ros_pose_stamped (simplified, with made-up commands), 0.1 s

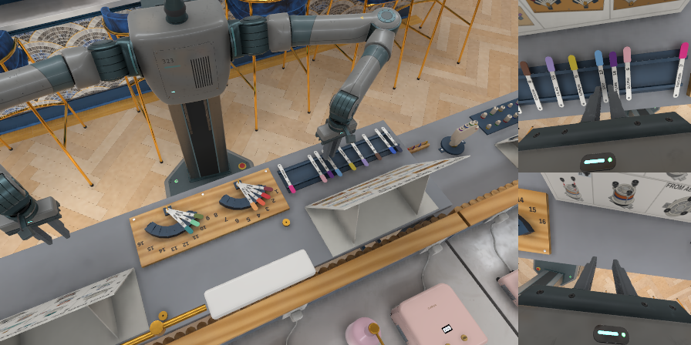R 532 -480 114, 0 0 -100, 14 -99 0, 38. L 420 427 36, 0 0 -100, 17 -99 0, 17. Base. Camera 1054 -22 1067, -51 15 -85, 27 96 1
right_pose: {position: {x: 0.5318, y: -0.4804, z: 0.1137}, orientation: {x: 0.998, y: 0.070, z: 0.001, w: 0.001}}
right_gripper: {position: 0.0377}
left_pose: {position: {x: 0.4201, y: 0.4269, z: 0.0358}, orientation: {x: 0.996, y: 0.085, z: 0.000, w: 0.001}}
left_gripper: {position: 0.0170}
base: {forward: 0.0000, left: 0.0000, turn_left: 0.000}

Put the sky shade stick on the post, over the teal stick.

right_pose: {position: {x: 0.5317, y: -0.4805, z: 0.1138}, orientation: {x: 0.998, y: 0.070, z: 0.001, w: 0.001}}
left_pose: {position: {x: 0.4198, y: 0.4272, z: 0.0299}, orientation: {x: 0.996, y: 0.086, z: 0.000, w: 0.001}}
base: {forward: 0.0000, left: -0.0001, turn_left: -0.001}
